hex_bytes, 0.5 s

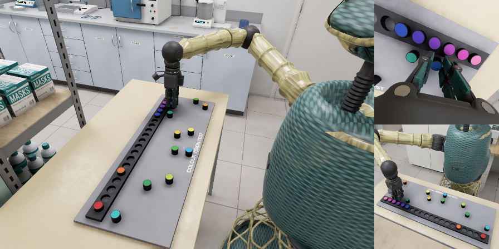R -45 568 927, 0 100 0, 17 0 99, 23. Camera 1486, 3 60 80, 100 -4 0

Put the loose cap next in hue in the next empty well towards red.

8906BC6C07ED7EB386FFF
